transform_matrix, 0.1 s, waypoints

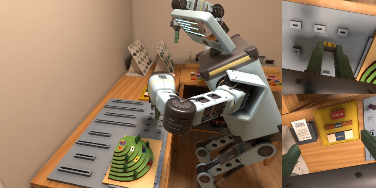R 352 -251 395, 0 0 -100, 0 100 0, 110. L 400 213 93, 0 0 -100, 8 100 0, 20. Base. Camera 288 1016 635, 21 -86 -46, -97 -23 -2
right matrix: -1.000 0.000 -0.001 0.352 0.000 1.000 0.001 -0.251 0.001 0.001 -1.000 0.395; gripper: 0.110
left matrix: -0.997 0.076 0.001 0.400 0.076 0.997 -0.004 0.213 -0.002 -0.004 -1.000 0.093; gripper: 0.020
base: 0.000 0.000 0.000

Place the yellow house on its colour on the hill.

right matrix: -1.000 0.000 0.001 0.352 0.000 1.000 0.000 -0.251 -0.001 0.000 -1.000 0.395
left matrix: -0.997 0.080 0.002 0.410 0.080 0.997 0.000 0.267 -0.002 0.000 -1.000 0.108; gripper: 0.018
